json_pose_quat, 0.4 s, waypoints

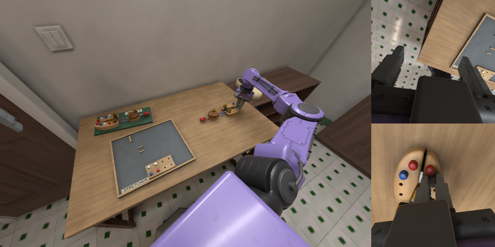R 374 -716 51, 0 0 -100, -99 -16 0, 12. L 600 240 317, 0 0 -100, 0 -100 0, 94. Base. Head -39 49. Camera 111 -49 594, 51 -41 -75, -63 -78 0
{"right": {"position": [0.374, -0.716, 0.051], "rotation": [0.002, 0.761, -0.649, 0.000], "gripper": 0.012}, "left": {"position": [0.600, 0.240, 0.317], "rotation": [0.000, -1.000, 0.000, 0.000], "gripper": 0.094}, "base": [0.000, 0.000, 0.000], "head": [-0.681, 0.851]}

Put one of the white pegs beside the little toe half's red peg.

{"right": {"position": [0.374, -0.716, 0.045], "rotation": [0.001, 0.761, -0.649, 0.001], "gripper": 0.000}, "head": [-0.680, 0.851]}
